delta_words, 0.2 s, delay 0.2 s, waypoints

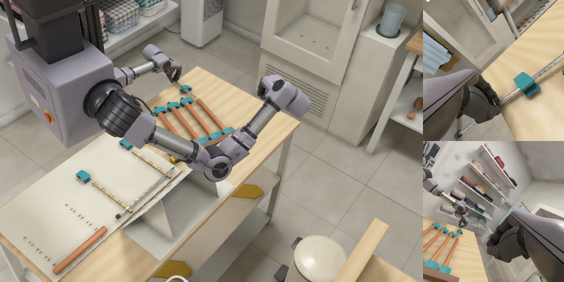R 238 1088 1264, -18 87 46, -32 -50 81, 0, tips 14 40 124, 21 50 125, 5 50 124, -12 41 60, -27 39 55. L -102 1411 1719, -1 100 5, -73 3 -69, 2, tips 15 -38 124, 21 -55 125, 5 -55 125, -12 -43 56, -28 -41 51. Base. Camera 2231, 4 73 69, 100 -5 0

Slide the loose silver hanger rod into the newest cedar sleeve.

R away 1 open 1t502504499i500498499m500500500r500499499l500500499 L right 12 away 14 tipaway 3 cw 3 tipleft 2 close 2t503484494i499512495m500505498r500500500l500500500 B500500500
